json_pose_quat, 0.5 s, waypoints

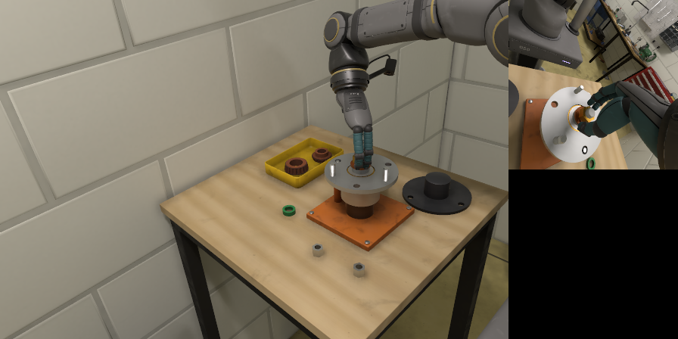R 448 42 132, 0 0 -100, -69 72 0, 34, tips 13 16 104, 20 63 105, 6 63 105. Base. Camera 67 562 504, 69 -52 -51, -65 -75 -12
{"arm": {"position": [0.448, 0.042, 0.132], "rotation": [0.000, 0.374, -0.928, 0.001], "gripper": 0.034, "thumb": [0.013, 0.016, 0.104], "index": [0.020, 0.063, 0.105], "middle": [0.006, 0.063, 0.105]}, "base": [0.000, 0.000, 0.000]}

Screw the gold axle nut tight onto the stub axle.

{"arm": {"position": [0.449, 0.041, 0.132], "rotation": [0.001, 0.456, -0.890, 0.000], "gripper": 0.006, "thumb": [0.014, 0.037, 0.100], "index": [0.019, 0.051, 0.103], "middle": [0.005, 0.051, 0.103]}}
